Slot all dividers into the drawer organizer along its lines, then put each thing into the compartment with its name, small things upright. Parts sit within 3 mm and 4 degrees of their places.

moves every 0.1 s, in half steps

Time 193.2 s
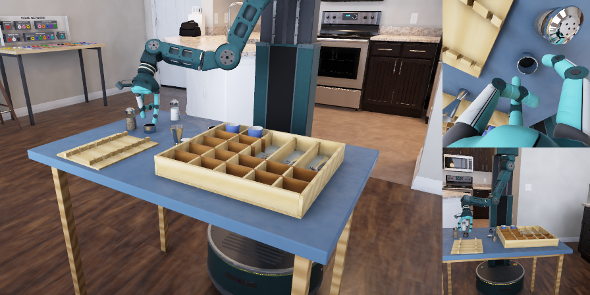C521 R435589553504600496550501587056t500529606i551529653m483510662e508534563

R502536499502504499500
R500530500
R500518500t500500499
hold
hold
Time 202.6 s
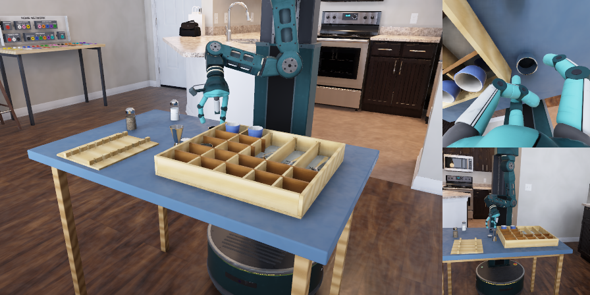C521 R499590546505600499498501600055t500530607i553530653m485508662e560540558

R507536502
R502530501
R500518500t500500501
Rt500500501
hold
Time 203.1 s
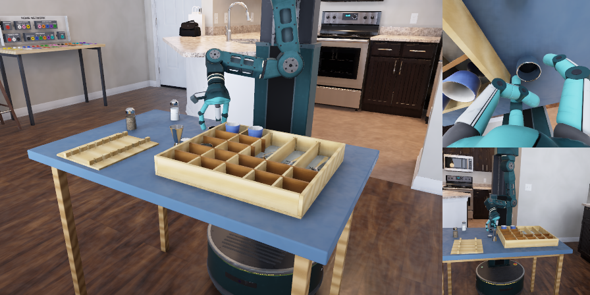C521 R499595546505600499497501600055t500530607i553530653m485508662e561540558

hold
Rt500500499
Ri494496500
hold
Rt500500501i494496500
Rt500500501i494496500
Ri494496500
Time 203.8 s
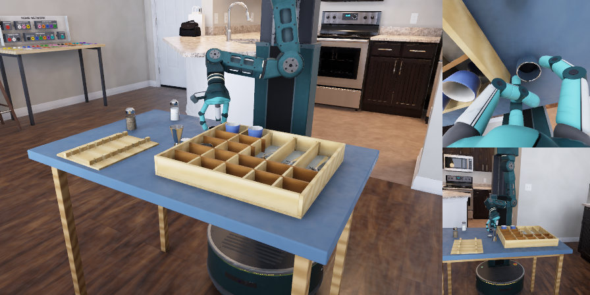C521 R499595546505600499497501600050t500530607i546526653m485508662e561540558

Ri494496500
Rt500500499i494497500
Ri494496499
hold
Rm502499500
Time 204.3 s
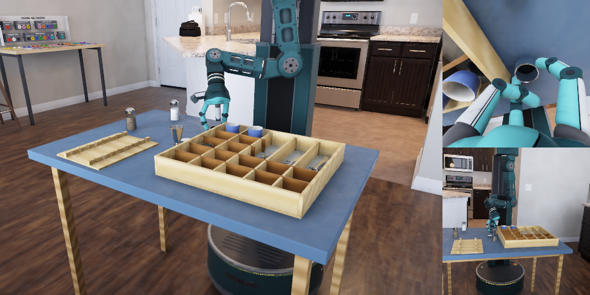C521 R499595546505600499497501600047t500530606i540523653m484509662e561540558

Rt500500501i497498500
Ri497499500m503498499
Ri497499500m503498499
R500498500
R500480500
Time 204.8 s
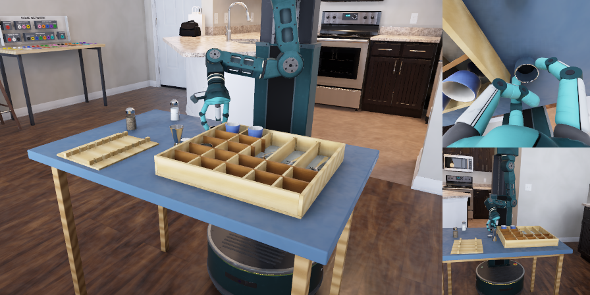C521 R499595546505600499497501600047t500530607i540523653m484509662e561540558

R496458495501498502500
R484436473503492503500
R477424446503486503500
R489434416502482499500
R508452394501480498500
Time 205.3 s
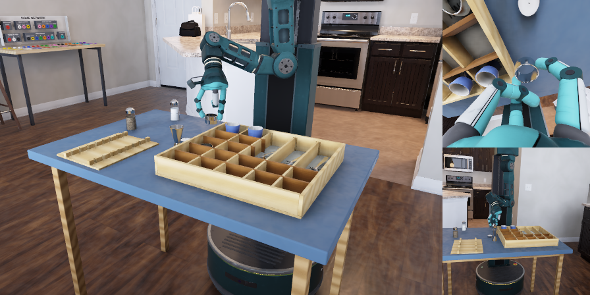C521 R496579536503600502488499599047t500530607i540523653m484509662e555541561

R527474380499478496500
R540490375496480495500
R546498373495480495500
R546498373495482497500
R548498379496484499500
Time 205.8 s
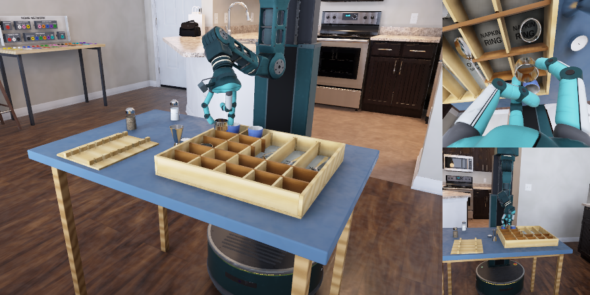C521 R506575503506600502470500595047t500530607i540523653m484509662e543542560

R544502388498486501500
R535510416498488501500
R522518446
R512514476498498501500
hold
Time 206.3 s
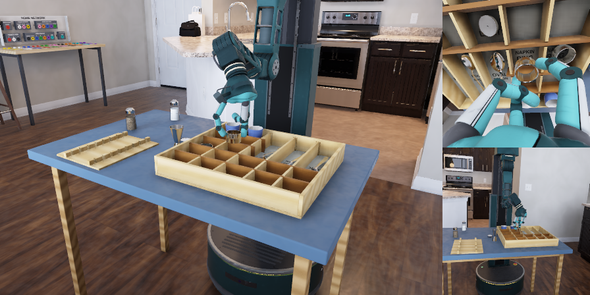C521 R514578484505600502462500592047t500530607i540523653m484509662e538541552

hold
hold
R498522501498500499500
R496542501
R499550502498498501500
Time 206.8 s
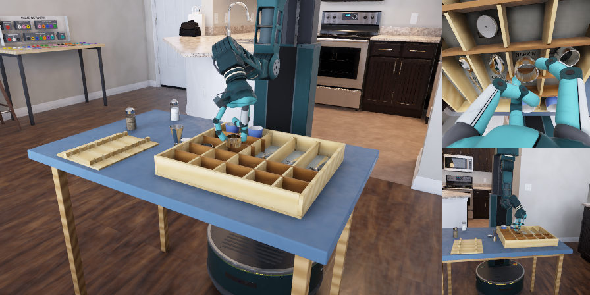C521 R514582484506600501462502592047t500530607i540523653m484509662e539541553

R498546501
R500538500
R500528500
R500516500
hold
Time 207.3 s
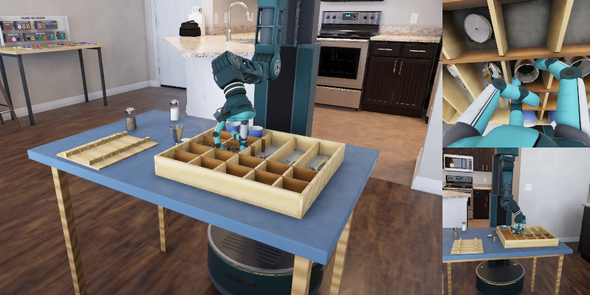C521 R514591484505600500461502592047t500530607i540523653m484509662e540541555

R501500502
Rt500500499i498499500
Ri506503500m501500500
hold
Ri506504500
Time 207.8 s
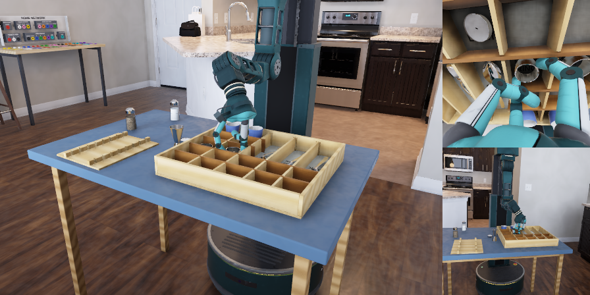C521 R514591484505600500461502592048t500530606i542524653m483510662e540541555

Rt500500501i506504500m501500500
hold
Ri506504500
Rt500500499
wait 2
Rt500500501
hold
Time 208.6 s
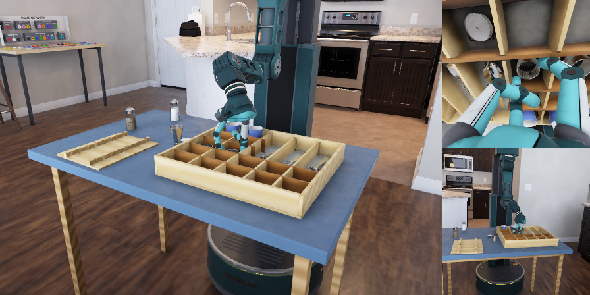C521 R514591484505600500461502592049t500530606i543525653m484509662e540541555

hold
R498482501
R497464503t500500499
R488450510501502498500i504502500
R473448524501504498500i500500499
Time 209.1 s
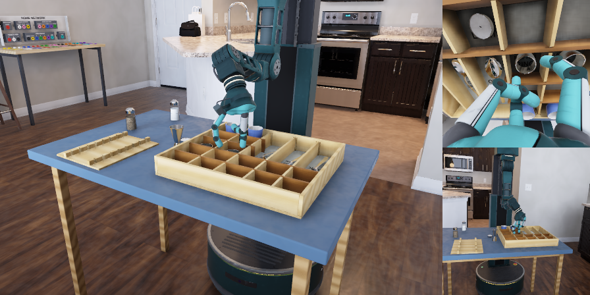C521 R513585485505600500461502592053t500530606i548528653m484509662e540541554

R449460547503506495500i499499500
R426474570505508495500t500500501
R414486586507510494500
R411494591505512496500
R410504593504516499500t500499499
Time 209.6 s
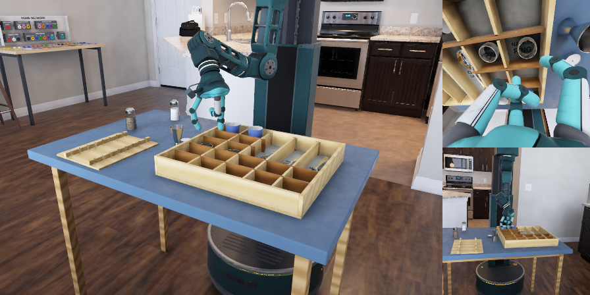C521 R495578503510599502469501595052t500530607i547527653m484509662e535541554

R410512589501518504500
R416530579500520506500
R429546565498520507500t500500501
R452552544498514507500
R473546524500508506500
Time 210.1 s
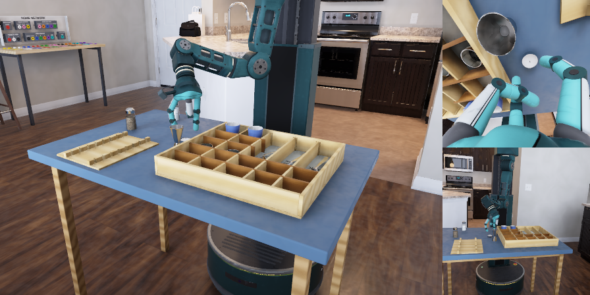C521 R475586522507600499485502599052t500529607i547527653m484509662e532541557

R490530509501504504500
Rt500500499
R500502500
hold
R500502500
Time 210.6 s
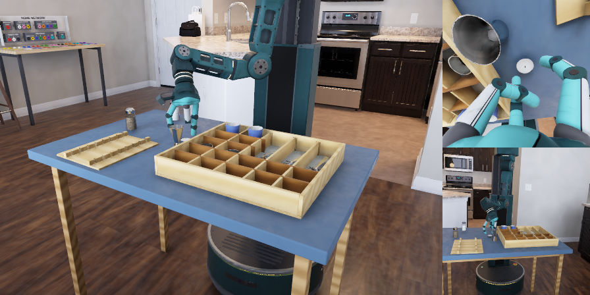C521 R474590523505600499486502599052t500529606i547527653m484509662e532541557

R502516501500498500500t500500501
R506530500500496500500
R506534500
R502528501t500500499
R500516500
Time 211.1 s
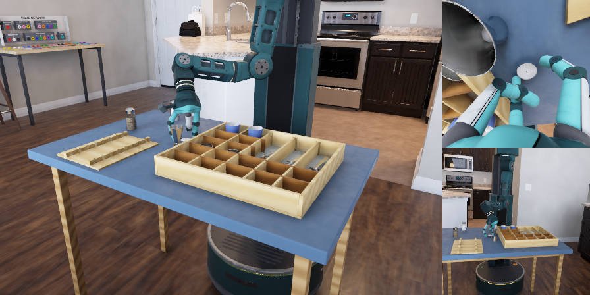C521 R475597524505600499485501599052t500529606i547527653m484509662e533541557

hold
R500500500
Rt500500501
Ri495497500
hold
Rt500500499i495497500
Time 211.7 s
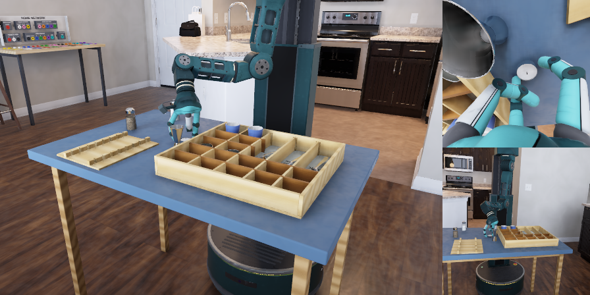C521 R475597524505600499485502599049t500529607i544525653m484509662e533541557

Ri496498500
Ri496498500
Rt500500501i496498500
Ri497498500
Ri497498500
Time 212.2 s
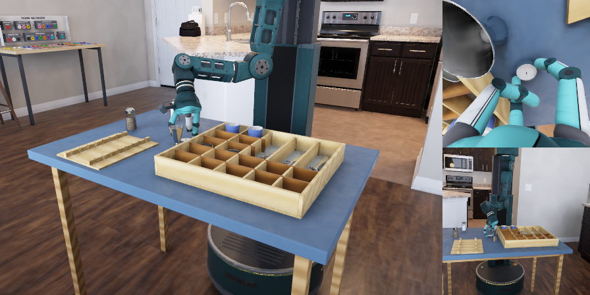C521 R475597524505600499485502599045t500529607i538522653m484509662e533541557

Ri497498500
Rt500500499i497498500
Ri497498500
Ri497498500
Ri497498500
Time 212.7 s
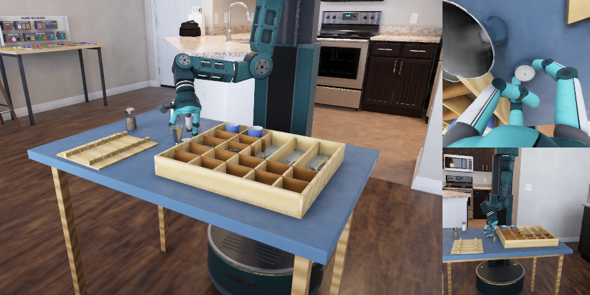C521 R475597524505600499485502599043t500529606i535520653m484509662e533541557

R500498500t500500501i497498500
R499482498
R501460496
R510434476502500499500t500500499
R523416454504500499500m502499499
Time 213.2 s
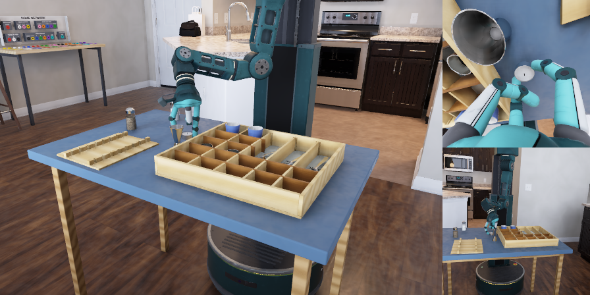C521 R475589522505600500485501599042t500529606i534519653m483510663e533541557

R530412429503500497500
R528420413
R514450394
R500480378499498498500
R487504371498498499500
